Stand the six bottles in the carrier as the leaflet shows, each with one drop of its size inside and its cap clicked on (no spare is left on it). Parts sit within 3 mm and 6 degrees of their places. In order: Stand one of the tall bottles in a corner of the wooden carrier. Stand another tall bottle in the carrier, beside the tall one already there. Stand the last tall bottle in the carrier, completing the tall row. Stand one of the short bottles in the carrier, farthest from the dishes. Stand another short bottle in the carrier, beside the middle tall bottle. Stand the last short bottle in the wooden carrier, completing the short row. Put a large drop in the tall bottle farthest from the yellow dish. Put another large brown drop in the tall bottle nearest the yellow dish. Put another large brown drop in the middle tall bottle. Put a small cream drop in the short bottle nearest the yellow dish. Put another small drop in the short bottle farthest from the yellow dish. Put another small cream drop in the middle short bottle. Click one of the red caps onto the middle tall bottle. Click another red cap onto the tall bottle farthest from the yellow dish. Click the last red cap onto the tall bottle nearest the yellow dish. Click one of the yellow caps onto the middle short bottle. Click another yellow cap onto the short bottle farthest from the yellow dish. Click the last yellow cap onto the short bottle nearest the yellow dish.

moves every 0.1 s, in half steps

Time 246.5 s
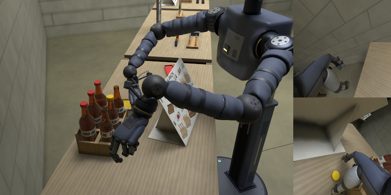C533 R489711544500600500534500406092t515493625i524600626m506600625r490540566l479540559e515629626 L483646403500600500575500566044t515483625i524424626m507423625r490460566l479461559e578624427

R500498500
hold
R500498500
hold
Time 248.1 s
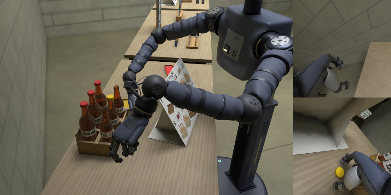C533 R488720545500600500534500406058t515510625i524584626m506581626r490540566l479540559e516634623 L483646403500600500575500566044t515483625i524424626m507423625r490460566l479461559e578624427

Rt500509500i500490500m500488500
Rt500509500i500488500m500488500
Rt500510500i500487500m500494500
Rt500511499i500493499m500495499
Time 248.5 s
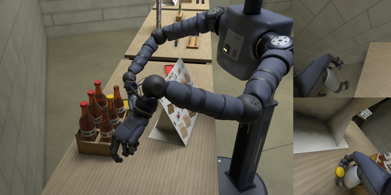C533 R488720544500600500534500406033t515520625i524569626m506567626r490540566l479540559e516635622 L483646403500600500575500566044t515483625i524424626m507423625r490460566l479461559e578624427

Rt500503499i500496499m500497499
Rt501512497i499492498m500491498r500500498l500500499
Rt502522493i498487496m499486495r500500497l500500497
Rt502525492
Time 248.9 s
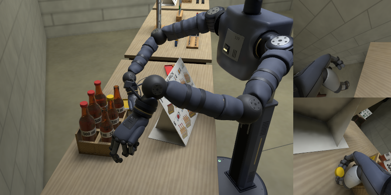C533 R488720544500600500534500406026t515524624i523565625m506564625r490540564l479540558e516635622 L483646403500600500575500566044t515483625i524424626m507423625r490460566l479461559e578624427

Rt501519495i499491497m499491496r500500497l501500498
Rr500500497l501501498
R500496500t501518495l501501498
R500488500500502500500r499500497l500500498
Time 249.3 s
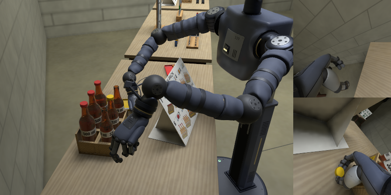C533 R488720544500600500534500406025t515524624i524565625m506563625r491540561l479540555e516635622 L483646403500600500575500566044t515483625i524424626m507423625r490460566l479461559e578624427

R501472496500508500500l500500498e496476511
R500446492500514500500r500501497l500500498e492460519
R499420485500522500500e491446525
R498400481500528500500l500501498
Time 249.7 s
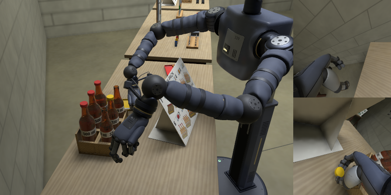C533 R488709542500600500524500403025t515524624i524565625m505563625r490541557l479540552e515627626 L483646403500600500575500566044t515483625i524424626m507423625r490460566l479461559e578624427

R498388477500534500500t501521494i498490497m500490496r499501499
R499386475500538498500t501524493i498488497m500489496
R499384475500538498500t502527491i498487496m500488495r500501499e495424513
R497384473500538500500r500501499e496424507
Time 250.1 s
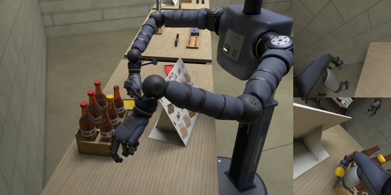C533 R487683537500600500496500400025t515524624i523565625m506563625r490542556l478541551e514611631 L483646403500600500575500566044t515483625i524424626m507423625r490460566l479461559e578624427

R494390470500538500500t502526492e496430497 Le500500500
R487402463500538498500t501525492
R473416450500538498500t501524493i499488496
R456438434500538498500t501523493m500489495r500501500
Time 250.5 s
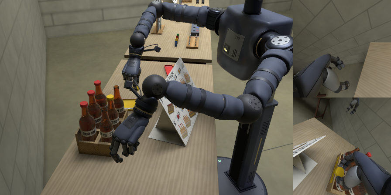C533 R484661529500600500468500405025t515524624i523565625m506563625r490543556l478541551e512597627 L483645403500600500575500566044t515483625i524424626m507423625r490460566l479461559e578624427

R441456421500538500500t501520494i499490497m500490496
R432466413500538500500t501515496i499493498m500492497e477474400
R429474408500538500500t501517496i498492498e483480391
R429480408500538500500t502520494i498491497m500490496e489492382
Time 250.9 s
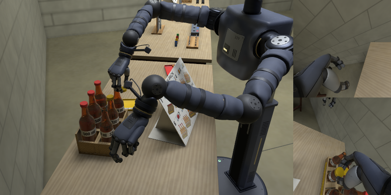C533 R469653510501600500442500419026t514524624i524565625m506563625r490543556l478541551e507592606 L483646403500600500575500566044t515483625i524424626m507423625r490460566l479461559e578624427

R428486414500536502500t502523494i498490497e497498381
R431492425500532502500t502524493i499489496m499489495
R445500440500528502500t502526492i499488496m499488495
R463502460500518502500t502525492
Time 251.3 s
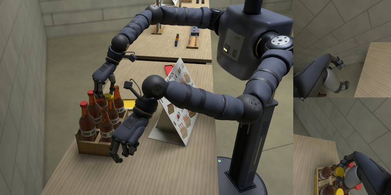C533 R455651493501600500424500435025t514524624i524564625m506563625r490543556l478541551e508593581 L483646403500600500575500566044t515483625i524424626m507423625r490460566l479461559e578624427

R478502477500510502500
hold
hold
hold
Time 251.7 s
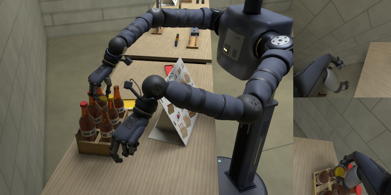C533 R452651490500600500421500439025t514524624i524564625m506563625r490543556l478541551e509595576 L483646403500600500575500566044t515483625i524424626m507423625r490460566l479461559e578624427

Rt503524493i498489497
hold
Rt503523493
hold
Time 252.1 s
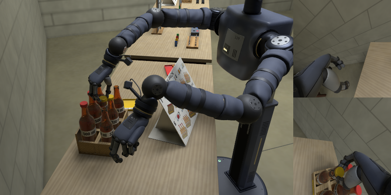C533 R452651490500600500421500439025t515524624i524565625m506563625r490543556l478541551e509595576 L483646403500600500575500566044t515483625i524424626m507423625r490460566l479461559e578624427

R500506500t502521494i498490497m500490496
R500518498
R501530494
R500540492t502520495
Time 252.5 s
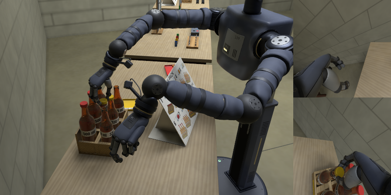C533 R452655489500600500421500439025t515524624i524565625m507563625r490543556l478541551e509597575 L483646403500600500575500566044t515483625i524424626m507423625r490460566l479461559e578624427

R501542494t501518495i498491497m499491496
R500532498t501514497i499493498m499493497
R500522500
R502518502t501516496m500492497e500502498
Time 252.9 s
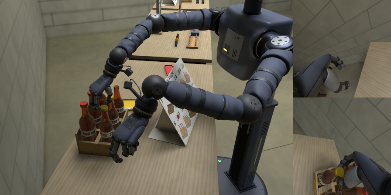C533 R452662489500600500421500439026t515523624i524565625m506563625r490543556l478541551e509601574 L483646403500600500575500566044t515483625i524424626m507423625r490460566l479461559e578624427

R502518500t501518496i498492498
R500516500
R500518500t502522494i498490497m499490496
Rt503524492i499489496m499489495
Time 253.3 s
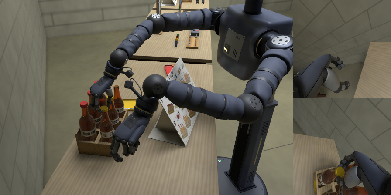C533 R452664489499600499421499439025t514524624i523564625m506563625r490543556l478541551e509601574 L484645403500600500575500566044t515483625i524424626m507423625r490460566l479461559e578624427

R500512500t503527492i499488496m499488495
R500502500t503527491
R500496500
R500492500
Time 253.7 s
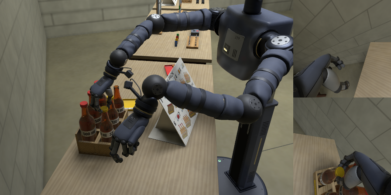C533 R452664489500600500421500439025t515524624i524564625m506563624r490543556l478541551e509601574 L483646403500600500575500566044t515483625i524424626m507423625r490460566l479461559e578624427

R500490500t503520495i498491498m500491497
Rt503519495
Rt502521494i498490497m500490496
hold
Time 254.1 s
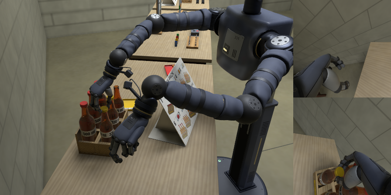C533 R452663489500600500421500439025t516524624i524565625m506563625r490543556l478541551e509601574 L483646403500600500575500566044t515483625i524424626m507423625r490460566l479461559e578624427

hold
Rt501520495
hold
R507492506
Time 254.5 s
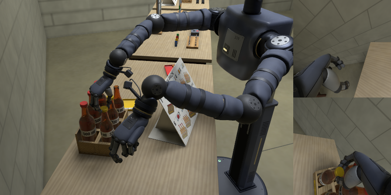C533 R452663489500600500421500439025t516524624i524565625m506563625r490543556l478541551e509601574 L483646403500600500575500566044t515483625i524424626m507423625r490460566l479461559e578624427

R514488511
R514490511
R511496508t501519494i499491497m499492496
R505504503t500519495
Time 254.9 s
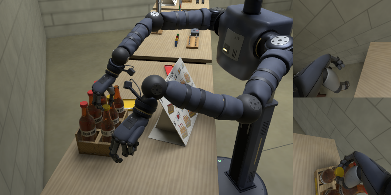C533 R454662490500600500421499439025t516524624i524564625m506563625r490543556l478541551e508599577 L483646403500600500575500566044t515483625i524424626m507423625r490460566l479461559e578624427

R502512500m500492497
R497512495t501522493i498490497m500490496
R487506491t501524493i498489497
R487506491m500489496
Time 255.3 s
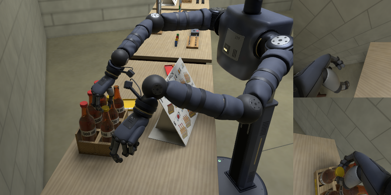C533 R453664489500600499421499439025t515524624i523565625m506563624r490543556l478541551e509601575 L483646403500600500575500566044t515483625i524424626m507423625r490460566l479461559e578624427

R495504497t502525492i498488496
hold
hold
Rt502524493i499489497
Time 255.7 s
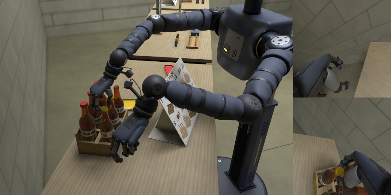C533 R452664489500600500421500439025t515524624i523564625m507563625r490543556l478541551e509602574 L483646403500600500575500566044t515483625i524424626m507423625r490460566l479461559e578624427

hold
hold
Rt501516496i499493498m499493497
R500502500t500505499i499498499m500498499
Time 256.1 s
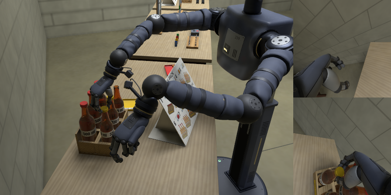C533 R452664489500600500421499439025t515524624i524564625m507563625r490543556l478541551e509602574 L483646403500600500575500566044t515483625i524424626m507423625r490460566l479461559e578624427

Rt500499500i500501500m500501500
Rt500498500i500502500m500502500
R500496500t500498500i500504500m500503500
R500486500t500497500i500505500m500505500
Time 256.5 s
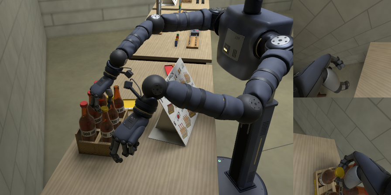C533 R452663489500600500421500439031t515520624i524567625m507565625r490543556l478541551e509601574 L483646403500600500575500566044t515483625i524424626m507423625r490460566l479461559e578624427

R499468506500502500500t500489499i500513500m500515500r500500503l501498503
R501456516500506500500t500479499i500520500m500522500r500498506l500498505e497466516
R501452537500514500500t500477500i500525500m500526501r500496505l500499504
R500454561500522500500t500484500m500521500r500498505l500500502
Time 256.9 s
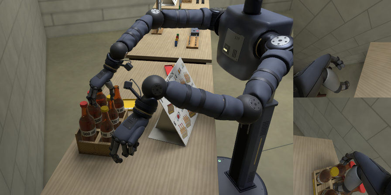C533 R452655493500600500418500443074t515500624i524589626m507589625r490541561l478540555e508595578 L483646403500600500575500566044t515483625i524424626m507423625r490460566l479461559e578624427

R501462588500530500500i500511500r500499504l500500502
R499470608500536500500r500501503e497454583
R499478616500540498500m499501500r500500502l500500502
R503484617502540498500
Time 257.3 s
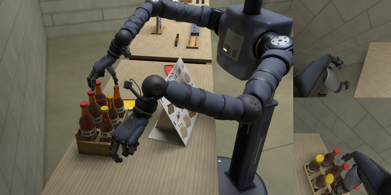C533 R452648511499600499407499463093t515493624i524600626m507600625r490540565l478539557e508586596 L483646403500600500575500566044t515483625i524424626m507423625r490460566l479461559e578624427

R503492617502540498500l501500502
R501498616502540498500e514480574
R498512612500540498500
R496526603500540500500
